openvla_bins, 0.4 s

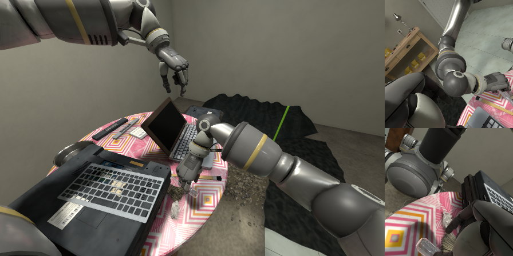R -2 185 416, 0 79 62, -60 49 -63, 19, tips 12 18 105, 13 61 105, 5 36 63, -8 34 56, -18 33 50. L -50 -108 377, 1 79 61, -85 -31 41, 22, tips 13 -15 104, 13 -63 105, 5 -37 62, -8 -34 55, -18 -33 50. Camera 461, 0 -79 -62

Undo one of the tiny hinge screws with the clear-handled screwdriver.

129 149 145 126 129 127 58 128 128 128 128 128 128 128 128 128 128 128 128 128 128 128 128 128 128 128 128 128 70 128 128 128 128 128 128 128 128 128 128 128 128 128 128 128
